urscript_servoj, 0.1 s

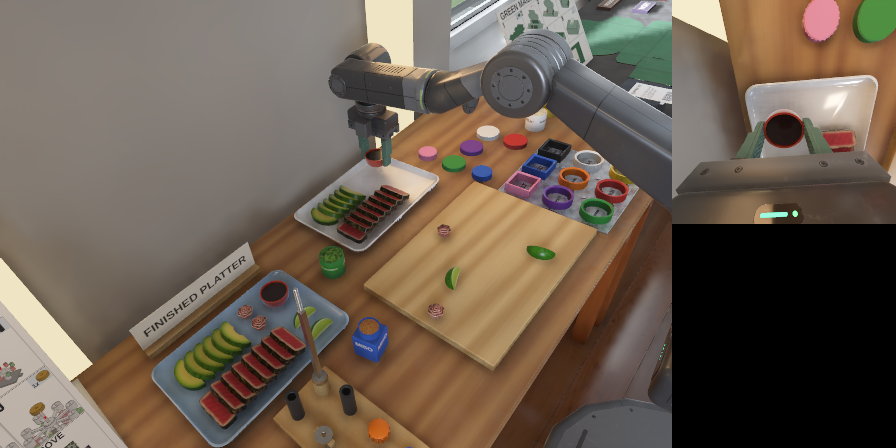R joints 2 78 18 0 85 90, 821 -95 55, -1 0 -100, -100 4 1, 52. Torso joints 465. Base. Camera 245 641 693, 53 -52 -67, -77 -63 -12
servoj([0.0397, 1.3599, 0.3059, 0.0016, 1.4822, 1.5707])
rq_move(134)
set_torso([0.465])
set_base([0.000, 0.000, 0.0000])

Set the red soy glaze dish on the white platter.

servoj([0.0456, 1.3829, 0.2637, 0.0005, 1.4978, 1.5652])
rq_move(138)
set_base([0.000, 0.000, -0.0001])
